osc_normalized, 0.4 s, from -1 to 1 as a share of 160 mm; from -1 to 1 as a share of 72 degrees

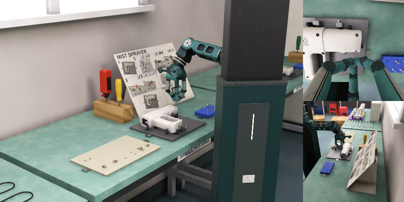R 240 220 112, 0 -1 -100, 30 -95 1, 0, tips 0 -7 152, 8 4 152, -6 4 152. Base. Camera -1553 505 674, 95 -9 -30, -10 -100 0

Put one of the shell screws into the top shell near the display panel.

[-0.106, 0.199, 0.049, 0.000, 0.000, 0.000, 1.00, 0.000, 0.000, 0.000, 0.000, 0.000, 0.000, 0.000, 0.000, 0.000, 0.000, 0.000, 0.000]
